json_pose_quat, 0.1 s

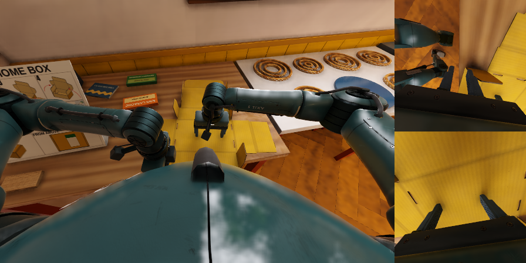R 428 -28 15, 9 0 -100, -1 100 0, 90. L 261 114 62, 0 0 -100, 100 3 0, 30. Base. Head 3 55. Camera 99 4 490, 58 3 -81, 5 -100 0
{"right": {"position": [0.428, -0.028, 0.015], "rotation": [0.045, -0.005, 0.999, 0.001], "gripper": 0.090}, "left": {"position": [0.261, 0.114, 0.062], "rotation": [0.000, 0.697, 0.717, -0.002], "gripper": 0.030}, "base": [0.000, 0.000, 0.000], "head": [0.051, 0.953]}

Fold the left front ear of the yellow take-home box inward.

{"right": {"position": [0.430, -0.031, -0.001], "rotation": [0.046, -0.010, 0.999, 0.001]}, "left": {"position": [0.291, 0.115, 0.084], "rotation": [0.002, 0.694, 0.720, -0.001]}}
